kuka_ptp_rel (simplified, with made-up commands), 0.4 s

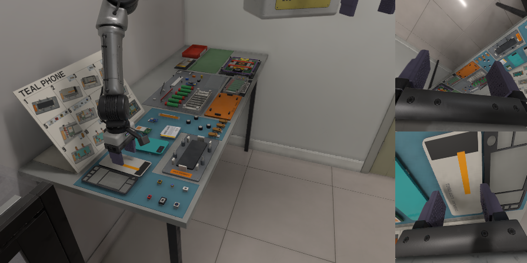R joints 62 81 -121 77 105 -32 114, 272 -663 849, 0 1 -100, 81 -59 -1, 58. L joints 99 8 -82 96 100 -99 90, 444 -66 1291, 0 0 -100, 0 -100 0, 94. Torso joints 491. Base. Camera 1007 -599 1413, -80 20 -56, 24 97 0

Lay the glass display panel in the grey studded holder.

R: PTP_REL {A1 -2.29, A2 -2.20, A3 -0.13, A4 -2.50, A5 3.05, A6 1.91, A7 -1.95}
R: GRIP(44.0)
L: PTP_REL {A1 0.05, A2 -0.03, A3 0.02, A4 -0.07, A5 0.03, A6 -0.02, A7 -0.03}
